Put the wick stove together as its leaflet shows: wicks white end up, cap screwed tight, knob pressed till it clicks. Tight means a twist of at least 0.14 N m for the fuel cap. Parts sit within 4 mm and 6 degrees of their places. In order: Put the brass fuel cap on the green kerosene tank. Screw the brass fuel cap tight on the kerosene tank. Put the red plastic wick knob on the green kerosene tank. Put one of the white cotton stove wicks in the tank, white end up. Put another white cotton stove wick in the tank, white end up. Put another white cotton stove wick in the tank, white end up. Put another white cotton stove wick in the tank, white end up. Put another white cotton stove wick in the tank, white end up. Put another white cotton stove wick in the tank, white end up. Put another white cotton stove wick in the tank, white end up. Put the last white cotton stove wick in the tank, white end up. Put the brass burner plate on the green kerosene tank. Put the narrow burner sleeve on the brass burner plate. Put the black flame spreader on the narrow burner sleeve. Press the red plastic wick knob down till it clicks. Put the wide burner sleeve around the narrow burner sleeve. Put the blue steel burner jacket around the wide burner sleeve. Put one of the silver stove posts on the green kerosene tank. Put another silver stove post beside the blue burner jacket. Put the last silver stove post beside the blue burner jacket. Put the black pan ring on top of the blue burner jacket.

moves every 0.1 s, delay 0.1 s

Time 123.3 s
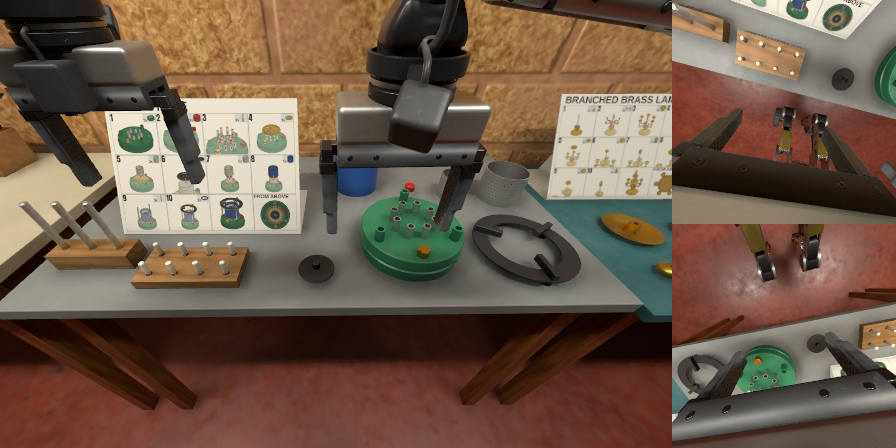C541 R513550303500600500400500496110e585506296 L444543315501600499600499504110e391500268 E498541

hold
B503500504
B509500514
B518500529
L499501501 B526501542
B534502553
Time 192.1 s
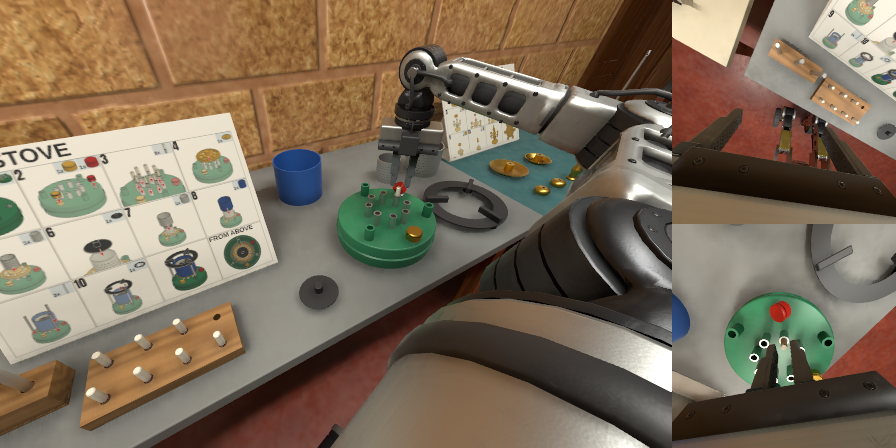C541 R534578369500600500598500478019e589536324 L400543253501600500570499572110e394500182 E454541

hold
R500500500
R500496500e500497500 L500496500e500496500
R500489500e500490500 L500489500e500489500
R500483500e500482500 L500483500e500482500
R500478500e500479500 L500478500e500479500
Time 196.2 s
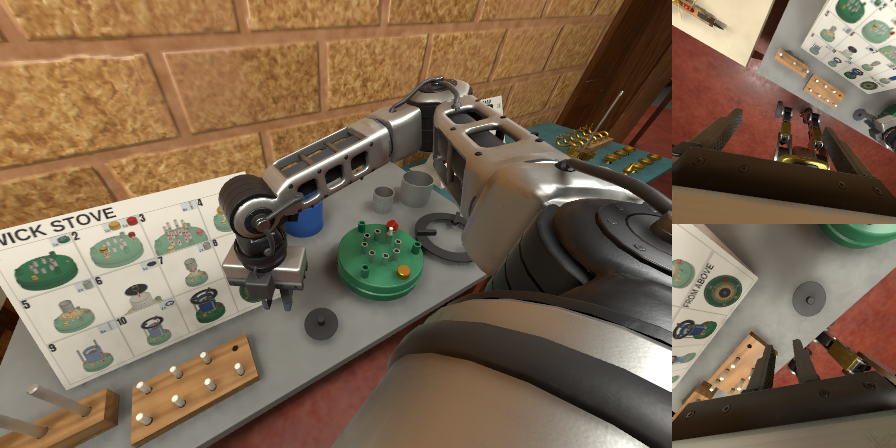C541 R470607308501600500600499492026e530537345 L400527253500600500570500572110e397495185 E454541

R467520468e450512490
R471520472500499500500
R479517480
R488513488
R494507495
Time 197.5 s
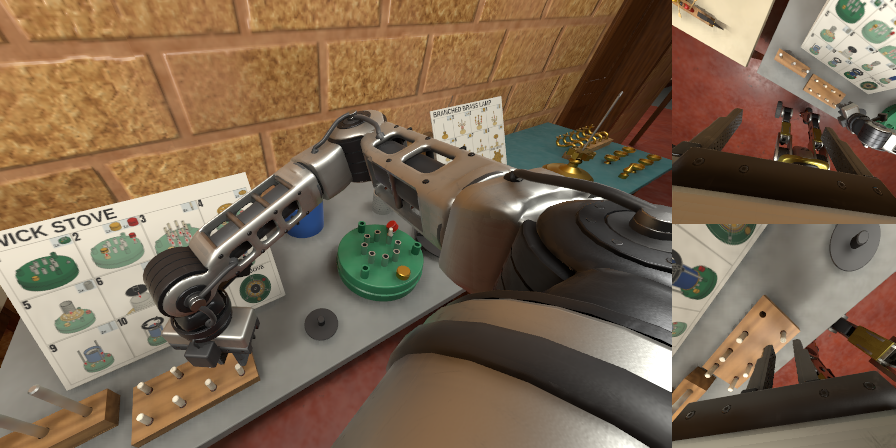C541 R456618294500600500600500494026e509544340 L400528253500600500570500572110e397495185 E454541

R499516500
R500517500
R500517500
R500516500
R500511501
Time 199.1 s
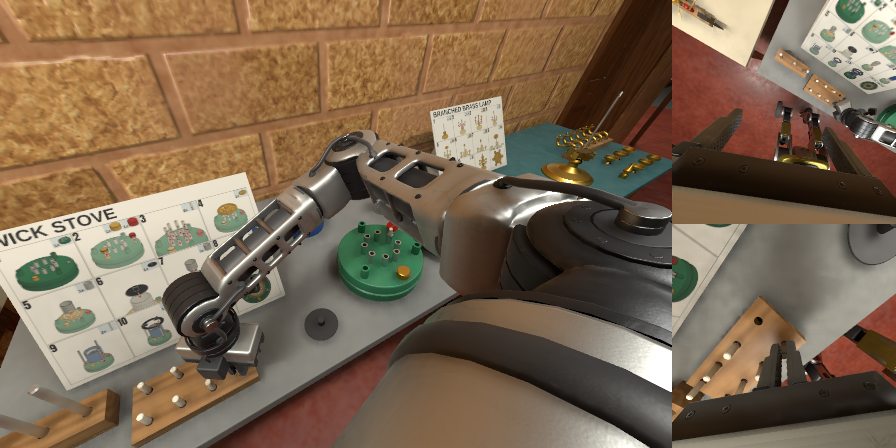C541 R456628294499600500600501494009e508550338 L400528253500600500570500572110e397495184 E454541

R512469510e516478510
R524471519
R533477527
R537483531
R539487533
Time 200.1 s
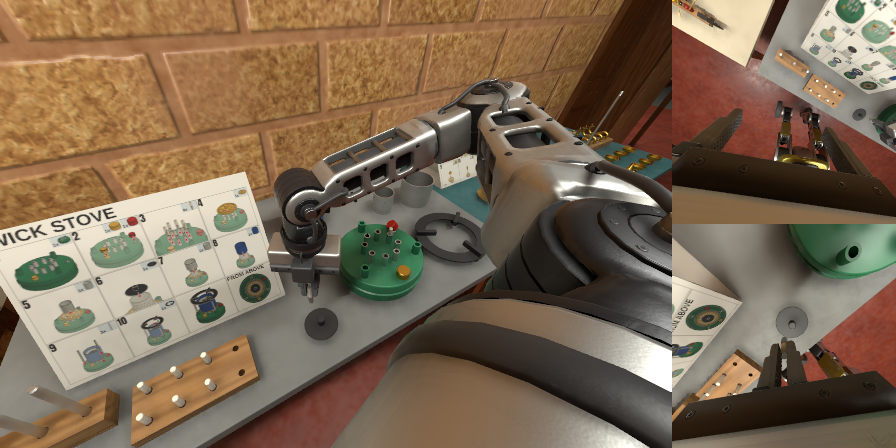C541 R489607322499600500600501494009e554536343 L400528253500600500570499572110e397495185 E454541

R540489533
R540491533
R540492534
R540493534
R541495534
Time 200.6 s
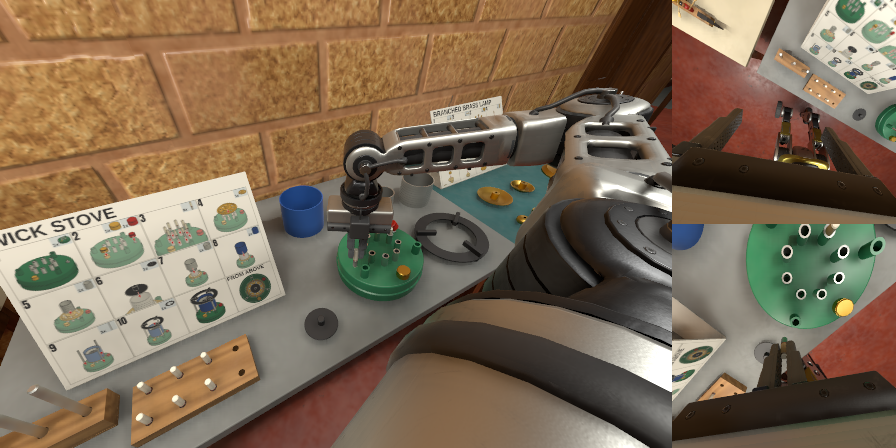C541 R514602343500600500600500494009e584536328 L400528253500600500570500572110e397495185 E454541

R541496534
R541498534
R539501532
R530504525e508503490
R520506517e503504494
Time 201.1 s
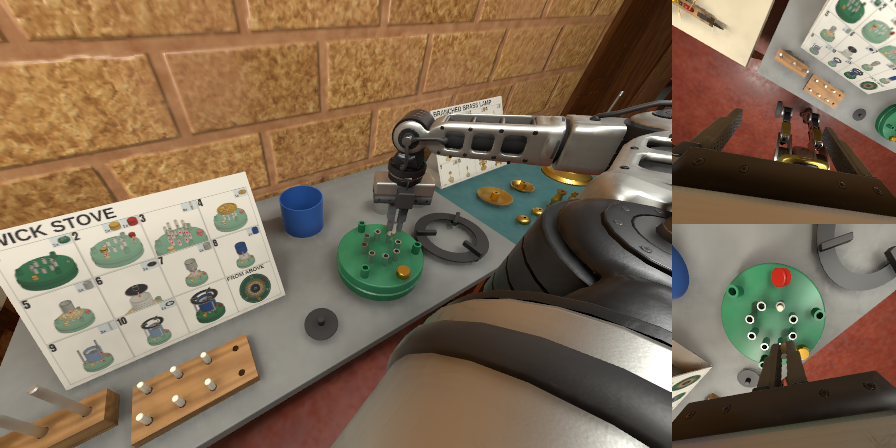C541 R534601359500600500600500494009e593537319 L400528253500600500570500572110e397495185 E454541

R511505510
R504502505
R501501501
hold
hold
hold
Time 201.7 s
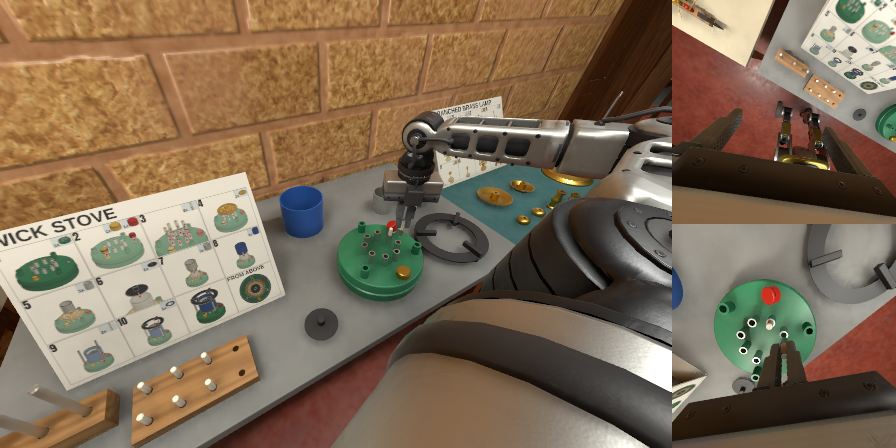C541 R538603363500600500600500494009e594538318 L400528253500600500570500572110e397495185 E454541

hold
R499504499
R499507498
R499509499
R500510500
R500509500
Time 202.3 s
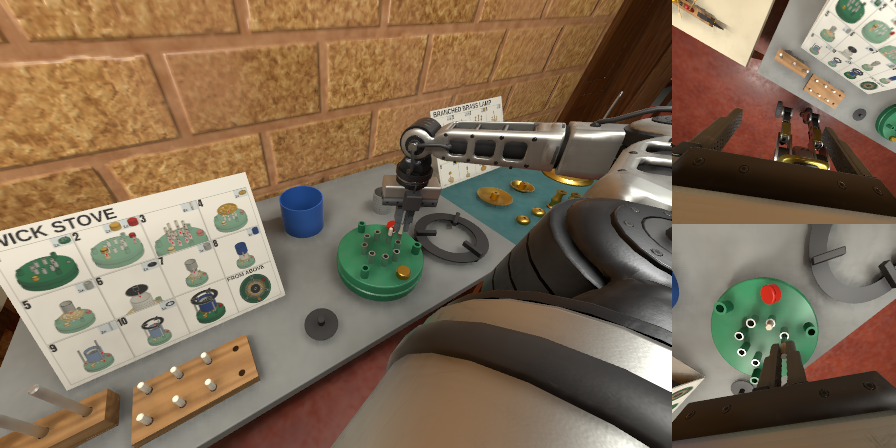C541 R538607362500600500600500494009e594538319 L400528253500600500570500572110e397495185 E454541

R500507500
R500507500
R500507500
hold
hold
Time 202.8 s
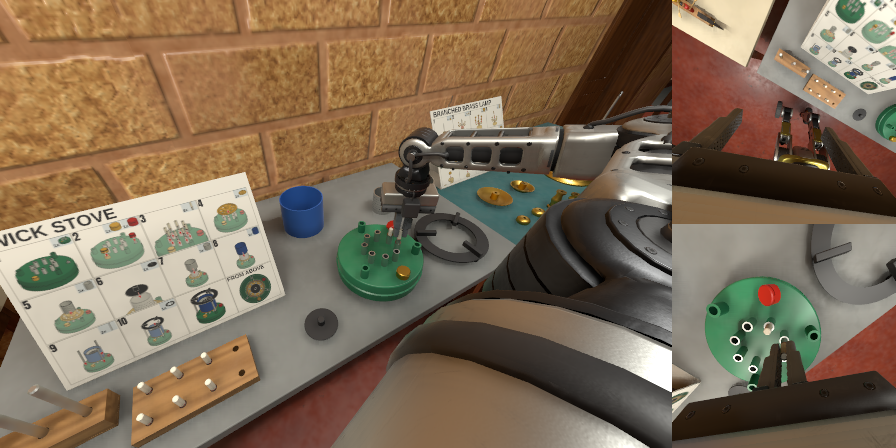C541 R538610362500600500600500494009e593538319 L400528253500600500570500572110e397495185 E454541

hold
R500506500
R500513500
R500513500
R500509500
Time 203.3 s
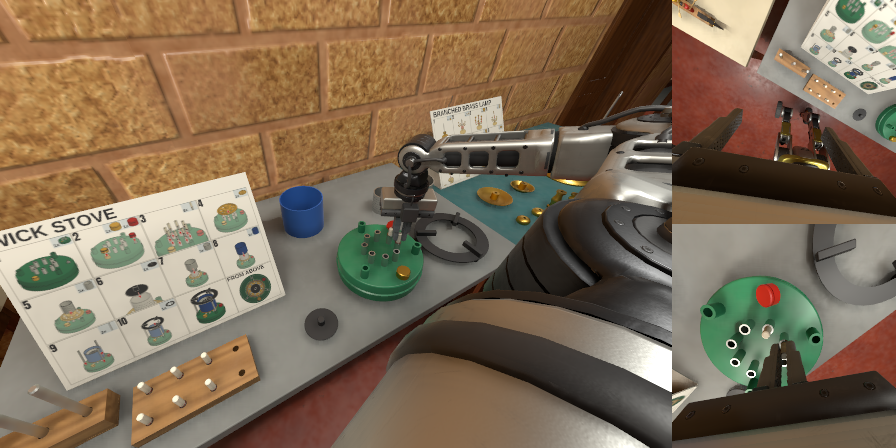C541 R538614362500600500600500494009e592538320 L400528253500600500570500572110e397495185 E454541

R500505500
R500503500500500500510
hold
hold
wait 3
R500487500
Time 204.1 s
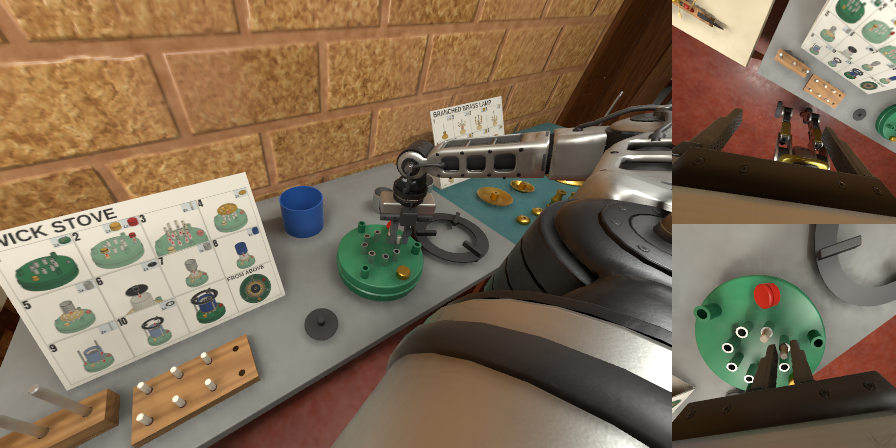C541 R538616362500600500600500494019e592538321 L400528253500600500570500572110e397495185 E454541

R498475499
R486475491
R472482483
R462492478
R457502474499500500507
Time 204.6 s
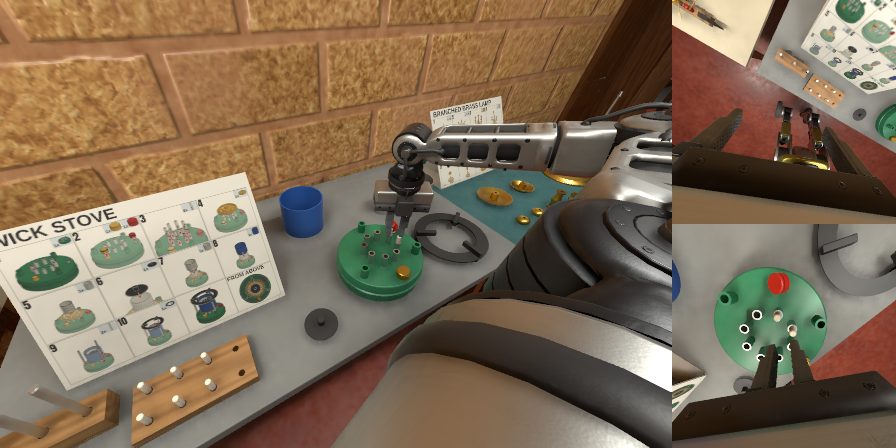C541 R529606357500600501600500494019e590537323 L400528253500600500570500572110e397495185 E454541

R456507473
R456507473
R456507473
R456507472e462497525
R457506472e458496523
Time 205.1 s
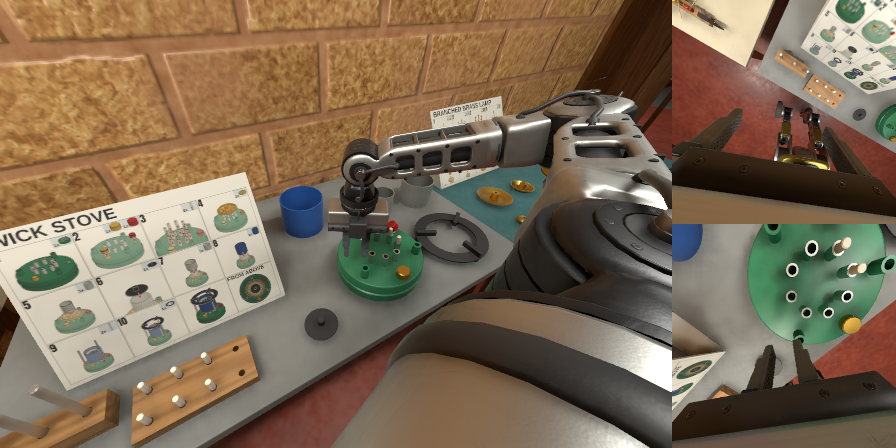C541 R505609342500600500600500494026e572536336 L400528253500600500570500572110e397495185 E454541

R457505472e454498521
R458506471e451500517
R457505471
R457504471
R457504471
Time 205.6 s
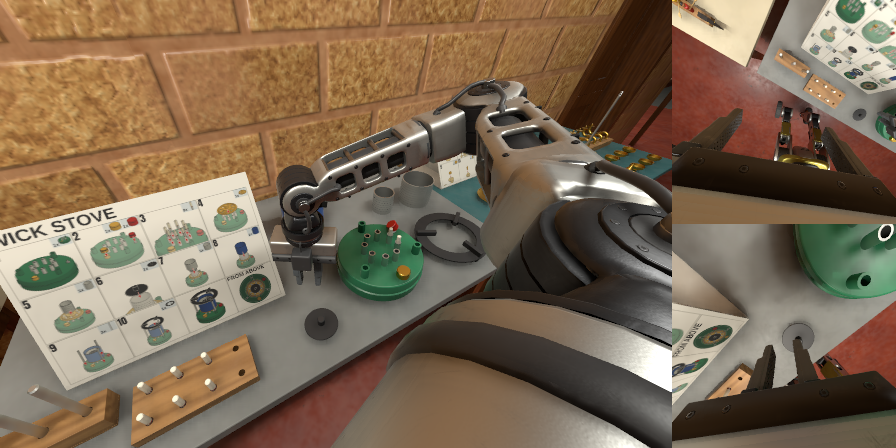C541 R481612326500600500600500494026e544536345 L400528253500600500570500572110e397495185 E454541

R457504472
R457504472
R456503472e446502492
R456503472
R457504473
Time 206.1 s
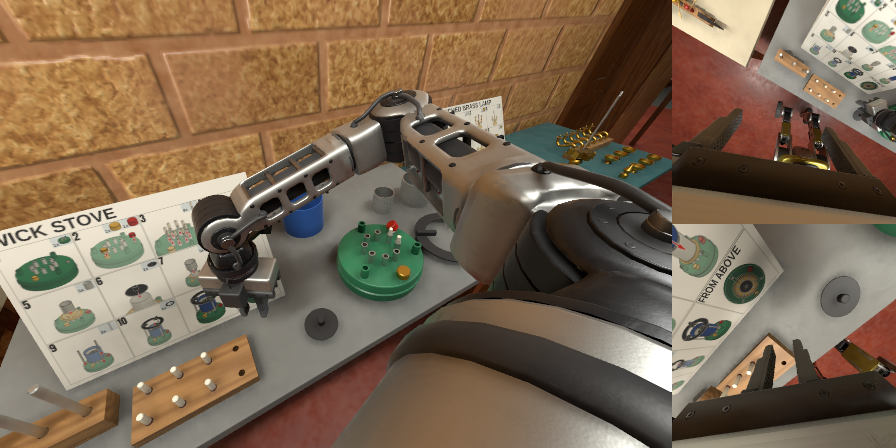C541 R457614310500600500600500494026e515539342 L400528253500600500570500572110e397495185 E454541

R459505474 L500500500
R468507480
R478508486
R489506493
R496503498
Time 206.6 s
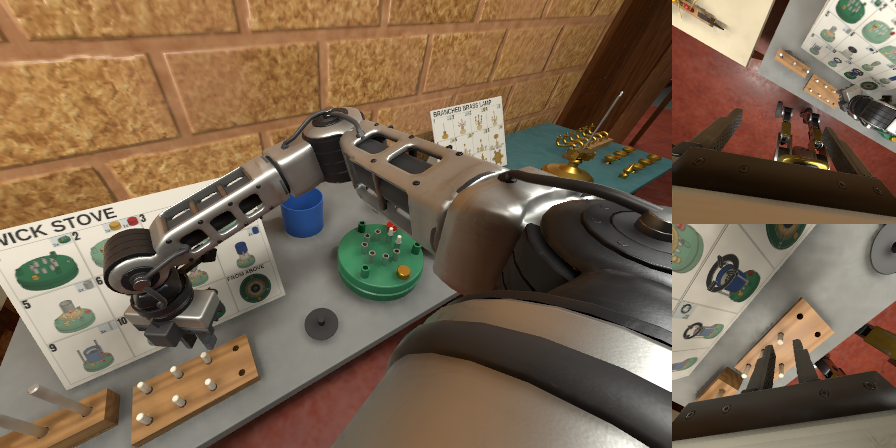C541 R440617299500600499600500494026e499542335 L400528253500600500570500572110e397495185 E454541

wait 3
R500500500
hold
hold
R500506500
R500512501501500500500
